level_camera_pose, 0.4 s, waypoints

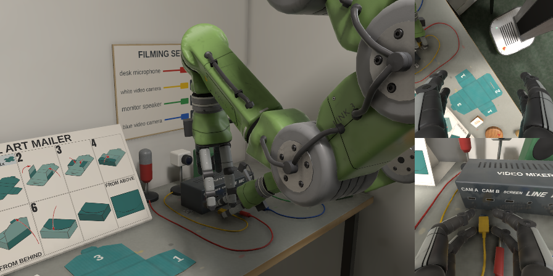R 54 479 1080, -64 58 51, 62 0 78, 29, tips 19 -22 147, 18 22 147, -18 21 147, -18 -22 146. L 14 267 710, 8 99 10, 13 9 -99, 126, tips 18 74 147, 18 -74 147, -18 -74 147, -18 74 147. Base. Camera 507, 0 24 97, 100 0 0
R513620520436558551562500578029t500500500i500500500m500500500r500500500 L503567428508599510513509401126t500500500i500500500m500500500r500500500 B500500500

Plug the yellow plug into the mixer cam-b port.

R514620520436558551562500578012t500509500i500491500m500493500r500507500
